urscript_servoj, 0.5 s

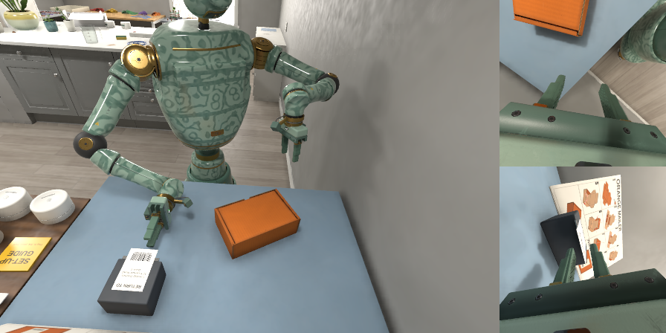R joints 34 47 -79 97 -14 -107 62, 497 -361 78, 86 -51 -1, 1 0 100, 26. L joints 77 41 -75 115 111 -118 17, 444 163 191, 12 0 -99, -99 5 -12, 60. Torso joints 360. Base. Camera 975 -329 690, -67 41 -63, 48 87 5
servoj([0.5943, 0.8239, -1.3786, 1.6854, -0.2514, -1.8673, 1.0818]) # right
rq_move(194) # right
servoj([1.3384, 0.7132, -1.3025, 2.0058, 1.9424, -2.0621, 0.3039]) # left
rq_move(117) # left
set_torso([0.360])
set_base([0.000, 0.000, 0.0000])

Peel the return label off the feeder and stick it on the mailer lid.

servoj([0.6137, 0.8244, -1.3815, 1.6546, -0.2511, -1.8298, 1.0760]) # right
servoj([1.3381, 0.7126, -1.3025, 2.0048, 1.9420, -2.0620, 0.3036]) # left
set_base([0.000, 0.000, -0.0003])
